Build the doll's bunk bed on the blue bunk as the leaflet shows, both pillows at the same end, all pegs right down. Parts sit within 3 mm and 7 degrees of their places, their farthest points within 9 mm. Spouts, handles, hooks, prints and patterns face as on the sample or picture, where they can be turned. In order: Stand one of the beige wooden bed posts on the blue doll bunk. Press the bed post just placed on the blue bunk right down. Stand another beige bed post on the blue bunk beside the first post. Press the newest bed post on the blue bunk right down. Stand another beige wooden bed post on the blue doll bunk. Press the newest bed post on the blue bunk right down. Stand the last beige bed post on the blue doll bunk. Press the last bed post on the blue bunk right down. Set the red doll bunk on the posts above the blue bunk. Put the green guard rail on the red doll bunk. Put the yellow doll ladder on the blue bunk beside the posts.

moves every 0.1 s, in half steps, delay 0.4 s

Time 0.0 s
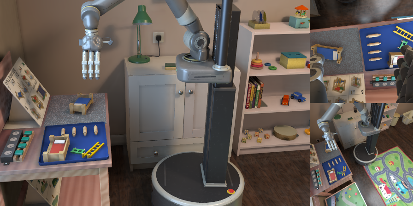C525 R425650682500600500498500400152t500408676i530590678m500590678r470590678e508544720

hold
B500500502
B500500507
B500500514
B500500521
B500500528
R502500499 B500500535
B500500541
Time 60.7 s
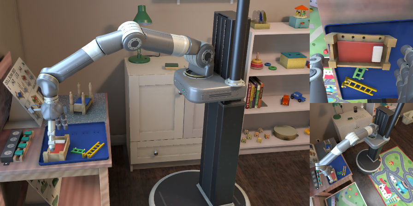C525 R387707613500600500494500600152t500407676i530591678m500591678r470591678e475594627

Rt500488493i500512494m500512494r500512494
Rt500479485i500521487m500521487r500521487
Rt500475482i500522486m500522486r500522486
Rt500481485i500518487m500518487r500518487
Rt500489490i500511492m500511492
hold
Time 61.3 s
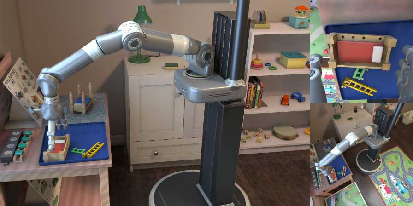C525 R387707613500600500494500600152t500402673i530597675m500597675r470597675e475594627

hold
R500520500t500502502i500498501m500498501r500497501
R502542499t500511510i500488507m500488507r500488508
R502552499502500499500i500487508m500487508r500487509
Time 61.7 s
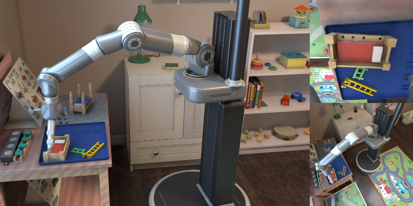C525 R387707613500600500494500600152t500382657i530617661m500617661r470617661e475594627

R498546501t500512510i500489508m500489508r500488509
R498534501t500512509i500494505m500494505
R500520500t500506504i500495504m500495504r500493504
R500506500t500506504i500493504m500493504r500495503
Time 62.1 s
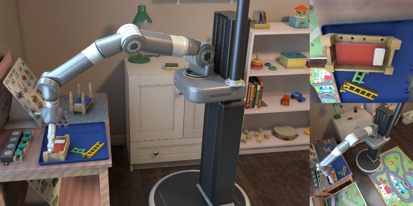C525 R388713613500600500494500600152t500385660i530612664m500612664r470612664e474597627

Ri500495502m500495502r500496502
Ri500496502m500496502
Rt500502501
Rt500504503i500498502m500498502r500497503
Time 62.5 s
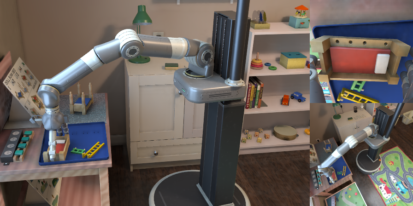C525 R387719613500600501494499600152t500396669i530603671m500603671r470601672e472602627

Rt500505503i500497502m500497502r500496503
Rt500505503i500496503m500496503r500495503
Rt500507504i500495503m500495503r500492504
Rt500505503r500497501
Rt500499500i500499501m500494503
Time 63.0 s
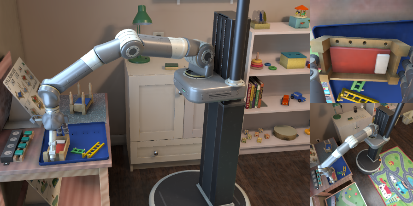C525 R387719613500600501494499600152t500399671i530599673m500599673r470599673e472602627

Rt500499499m500495502r500499500
Rm500495501
R502502499500500500500i500499500m500494500
Rm500495500r500501500
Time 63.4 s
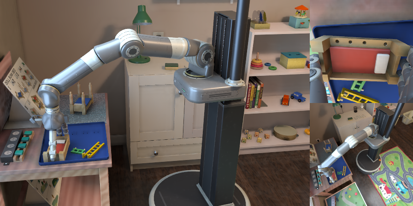C525 R387719613500600500494500600152t500403674i530595676m500594676r470594676e472602627

R500500500m500495500
Rm500495500
Rt500514506i500493503m500494502r500493503
Rt500527510i500486505m500489504r500486505
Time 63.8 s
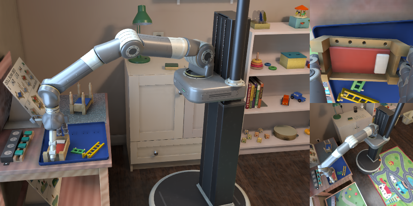C525 R387719613500600500494500600152t500402673i530596676m500587678r470594676e472602627

R500498500t500538511i500481506m500483504r500481506
R500492500m500481505
R500482500t500536510i500482506m500479504r500483506
R500462500
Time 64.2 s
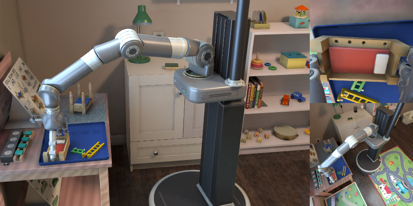C525 R387719613500600500494500600152t500402673i530594676m500583678r470595676e472602627

R501448502
R501462502
R500486500
hold
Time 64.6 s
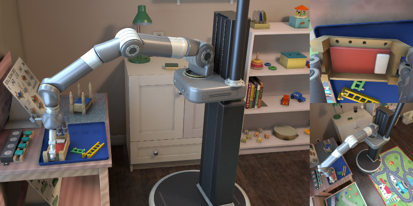C525 R387718613500600500494500600152t500406675i530592677m500584678r470592677e473601627

hold
R499478506500496500500
R500456516500490500500
R502428537500474500500
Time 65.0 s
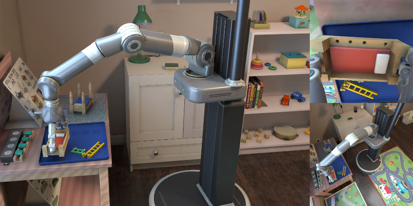C525 R388711613500600500494500600152t500406675i530592677m500583678r470592677e474596627

R505414560500458500500
R504416581499444498500
R506432593500436497500
R504448600502432499500
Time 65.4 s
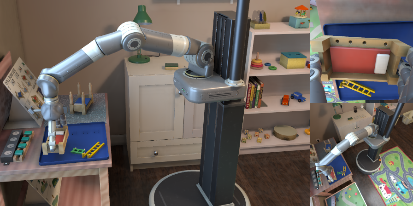C525 R387706614500600500490500600152t500406675i530592677m500583678r470592677e475593628

R504458600502430499500
R505466599500430497500
R505470599500430497500
R505476599502430499500
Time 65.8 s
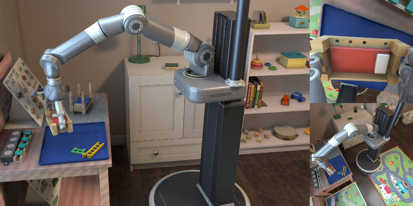C525 R388689631500600500452500588152t500406675i530592677m500583678r470592677e477578639

R505478599500430500500
R507482600499432498500t500534510m500478504
R504482600502432499500
R505486599502432499500
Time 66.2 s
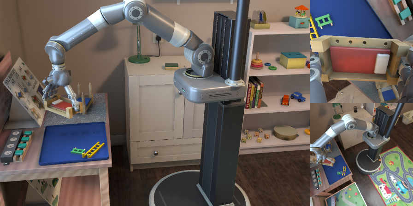C525 R390682653500600500413500550152t500406675i530592677m500583678r470592677e478569654

R505488599500432500500
R507492600500432500500
R505494599502430499500
R504496597502430499500
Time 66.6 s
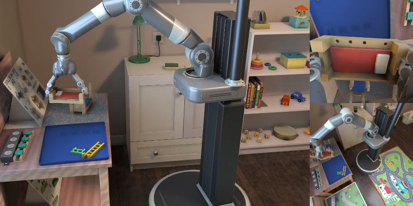C525 R391678675500600501400500499152t500405675i530592677m500583678r470592677e479564668

R505498599500432500500
R505502601500432500500
R505508599502432499500
R505522591502434499500
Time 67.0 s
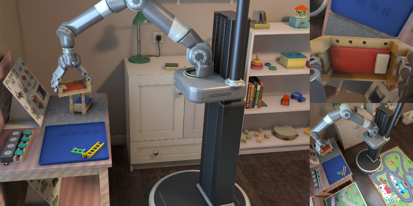C525 R392676697500600501415500448152t500405675i530591677m500583678r470592677e480563683

R505532586500438500500
R503532564500456500500
R502528537501474502500
R499516511501488502500
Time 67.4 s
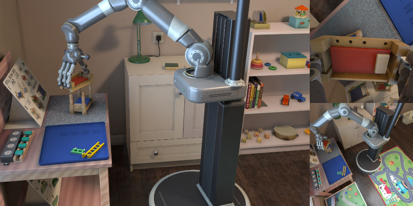C525 R394677719500600501453501412152t500405675i530591677m500583678r470592677e481566697

hold
R501496502
Rt500533510m500477505
R500498500500500500500
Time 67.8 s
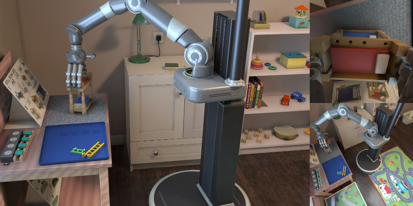C525 R394684733500600501487501401152t500405675i530591677m500583678r470592677e480572707

hold
R502502499
R503506497499498498500
R502508499
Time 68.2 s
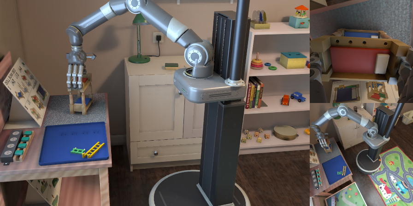C525 R394684733499600501488501401152t500405674i530591677m500583678r470592677e480572707

R500510500
R500512500
R502516499
R502520499
R500526500
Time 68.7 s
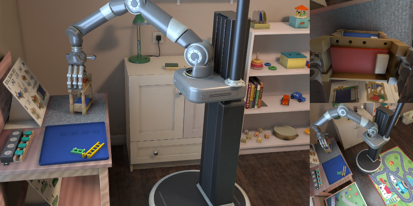C525 R395686733500600500489500401152t500405674i530591677m500583678r470591677e480573707

R500522500
R502516499
hold
hold
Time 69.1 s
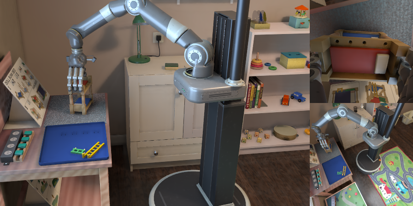C525 R395689733500600500489500401152t500405674i530591677m500583678r470591677e479575708

R500510500t500516506i500491503m500488503r500492503
R500504500t500501500i500500501m500500501r500500501
R500502500t500499500i500502500m500502500r500501500
R500500500t500498499i500503499m500503500r500502499
R500496500t500497498i500502499m500503500r500502498
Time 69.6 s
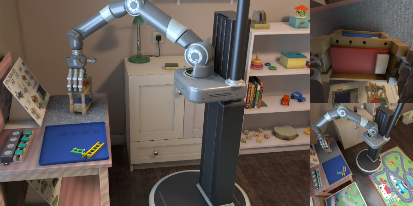C525 R395690733500600500489500401152t500405674i530591677m500583678r470591677e479575708

R500490500t500494496i500506496m500511496r500506496
R500474500t500489492i500511493m500517492r500512492
R500458500t500493495i500508494r500509494
R500448500i500505497r500505497
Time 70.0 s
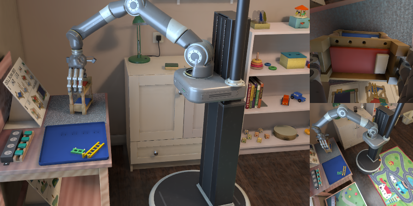C525 R395690733500600500489500401152t500401673i530595676m500586678r470594676e479575708

R500450500t500499500i500501499
R500468500t500500501
R500490500500500500500t500501501r500499500
R500500500
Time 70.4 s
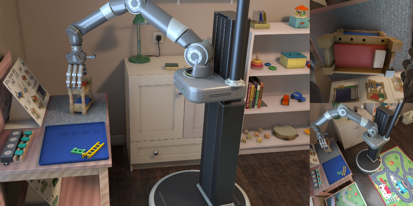C525 R394683733500600500489500401152t500394667i530603670m500601672r470604670e480573707

hold
hold
Rt500502501i500503499m500499501r500504499
Rt500506504i500511495m500494504r500507497
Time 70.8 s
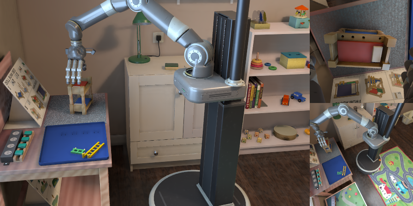C525 R394677733500600500489500401152t500394668i530604670m500603670r470604670e482570706

Rt500510507i500516491m500490506r500516491
Rt500511507i500517489m500489506r500517489
Rt500509505
Rt500506503i500506495m500495503r500507495
hold
Rm500499501r500501499
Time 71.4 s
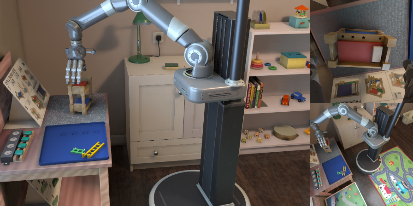C525 R394677733500600500489500401152t500398671i530613665m500599673r470611667e482570706

Rt500505500m500495500
R502496493500508500500t500512500m500488500
R503492485500518500500t500512500
R503492469500534500500t500511499m500489499
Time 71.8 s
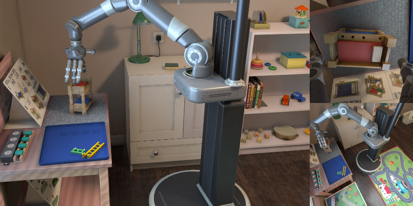C525 R394677733500600500489500401152t500406676i530623658m500591678r470625657e482570706

R505492455500550500500t500508499m500489499
R506496447500560500500t500507500m500489500
R507500442500566500500t500506500m500488500
R509506441500570500500t500507500m500487500
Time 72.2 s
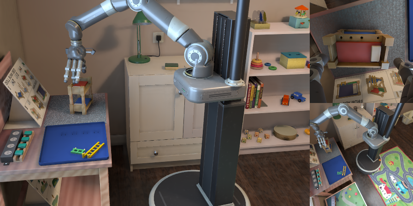C525 R395677731500600500483500402140t500417676i530622660m500580679r470625657e482569705

R508508440500570500500t500507500m500488500
R508508440500570500500t500508500m500488500
R508508440500570500500t500508499m500487500
R508508440498570501500t500509500m500488500
